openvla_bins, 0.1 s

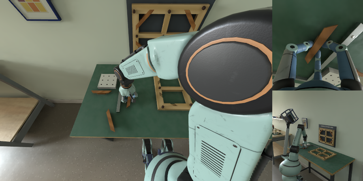R -52 51 619, 0 55 84, -100 -6 4, 24, tips 0 -22 146, 16 10 145, -16 10 145. Base. Camera 560, 0 -55 -83

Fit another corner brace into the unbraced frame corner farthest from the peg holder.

128 125 123 128 128 128 5 128 129 128 128 128 128 128 128 128 128 128 128
